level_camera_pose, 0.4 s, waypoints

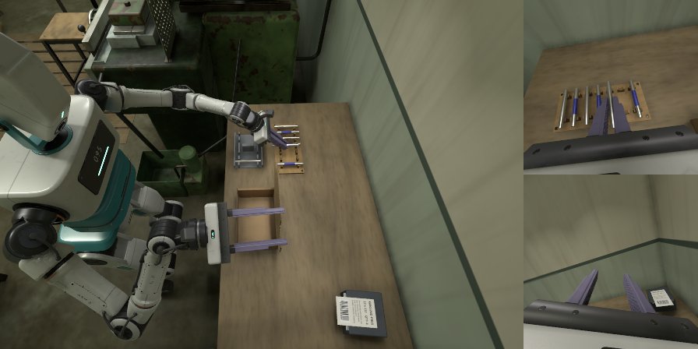R 42 587 207, 99 7 12, 8 46 -89, 60. L 93 892 668, 65 76 2, 3 0 -100, 11. Base. Camera 965, 0 86 51, 100 0 0
R510647302599507512508546411060 L523723417565576502503500400011 B500500500

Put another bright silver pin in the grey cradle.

L488722414565576502503500400008
